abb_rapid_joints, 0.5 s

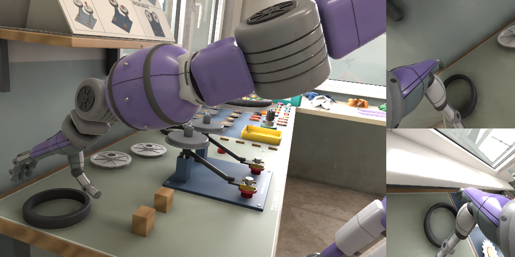R joints 73 25 -64 44 22 -58 77, 642 -318 45, 0 0 -100, 71 -71 0, 96, tips 14 -30 112, 21 126 110, 5 123 113, -13 99 117. L joints 70 39 -65 55 52 -34 22, 626 316 45, 0 0 -100, -100 0 0, 96, tips 15 36 106, 21 -130 107, 4 -131 108, -12 -130 105. Torso joints 472. Base. Camera 231 756 349, 29 -92 -27, -94 -33 10
T_ROB_R: MoveAbsJ [73.5,25.4,-63.8,44.1,22.3,-58.0,77.5], vmax, fine, tool0;
T_ROB_R: g_MoveTo 96.0;
T_ROB_R: Set_thumb [13.6,-29.9,112.4];
T_ROB_R: Set_index [21.0,126.2,109.5];
T_ROB_R: Set_middle [4.6,123.0,113.0];
T_ROB_R: Set_ring [-12.9,98.5,116.8];
T_ROB_L: MoveAbsJ [69.9,38.6,-65.2,54.5,51.8,-34.4,22.1], vmax, fine, tool0;
T_ROB_L: g_MoveTo 96.0;
T_ROB_L: Set_thumb [15.2,36.4,106.0];
T_ROB_L: Set_index [20.9,-129.6,106.5];
T_ROB_L: Set_middle [4.3,-130.6,108.0];
T_ROB_L: Set_ring [-12.1,-130.5,104.8];
Set_torso [472.3];
Set_base [0.0,0.0,0.0];

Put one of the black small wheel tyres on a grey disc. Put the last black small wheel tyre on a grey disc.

T_ROB_R: MoveAbsJ [73.5,23.4,-63.8,40.0,21.9,-55.6,77.1], vmax, fine, tool0;
T_ROB_R: Set_thumb [15.1,-29.7,112.5];
T_ROB_R: Set_index [20.7,124.5,111.9];
T_ROB_R: Set_middle [4.0,125.0,112.9];
T_ROB_R: Set_ring [-12.2,124.8,109.4];
T_ROB_L: MoveAbsJ [69.6,37.4,-65.2,52.0,52.5,-33.0,20.7], vmax, fine, tool0;
T_ROB_L: Set_thumb [15.2,31.4,111.0];
T_ROB_L: Set_index [20.9,-124.6,111.6];
T_ROB_L: Set_middle [4.3,-125.7,113.0];
T_ROB_L: Set_ring [-12.1,-125.5,109.8];
